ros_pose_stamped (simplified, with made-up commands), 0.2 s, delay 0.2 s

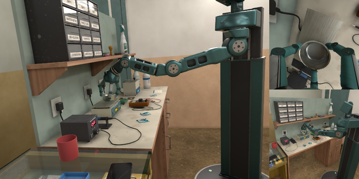R 449 -615 895, 9 -26 -96, -30 91 -28, 74, tips 0 -47 152, 39 22 152, -38 22 152. Camera 1291 269 1149, -77 -62 -18, -61 79 -8
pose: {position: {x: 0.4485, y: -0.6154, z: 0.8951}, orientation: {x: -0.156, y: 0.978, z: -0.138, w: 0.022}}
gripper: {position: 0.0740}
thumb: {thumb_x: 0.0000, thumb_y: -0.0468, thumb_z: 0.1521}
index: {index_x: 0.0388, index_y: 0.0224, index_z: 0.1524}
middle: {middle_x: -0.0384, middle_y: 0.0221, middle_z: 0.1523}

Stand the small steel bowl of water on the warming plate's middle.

pose: {position: {x: 0.4461, y: -0.6337, z: 0.8861}, orientation: {x: -0.181, y: 0.973, z: -0.141, w: 0.027}}
gripper: {position: 0.0590}
thumb: {thumb_x: 0.0000, thumb_y: -0.0403, thumb_z: 0.1513}
index: {index_x: 0.0279, index_y: 0.0164, index_z: 0.1504}
middle: {middle_x: -0.0284, middle_y: 0.0162, middle_z: 0.1504}
